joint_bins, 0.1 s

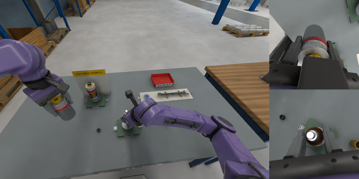R joints 53 33 121 135 -97 -113 -98, 409 -3 121, 45 35 -82, 61 -79 0, 40. L joints 156 56 45 118 -21 -107 134, 408 244 247, 0 0 -100, 79 -61 0, 55. Torso joints 737. Base. Head -7 46. Camera 132 -7 594, 69 -8 -72, -12 -99 0

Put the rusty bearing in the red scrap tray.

137 125 131 127 142 121 135 82 128 128 128 128 128 128 128 122 128 128 128 128 128 128
